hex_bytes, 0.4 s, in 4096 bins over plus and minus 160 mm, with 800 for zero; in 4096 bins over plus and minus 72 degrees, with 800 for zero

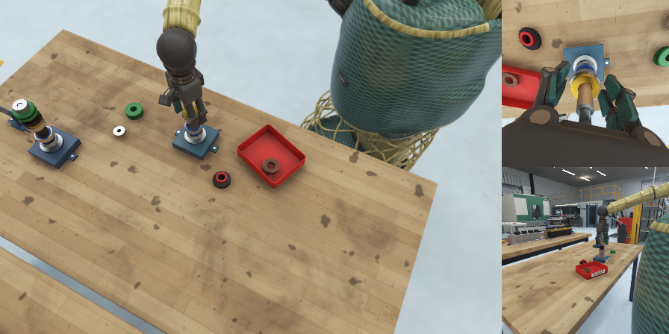R -157 822 627, 0 100 0, -64 0 77, 61. Camera 966, 1 87 49, 100 -1 0

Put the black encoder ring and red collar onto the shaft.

8008027B38008008006A5
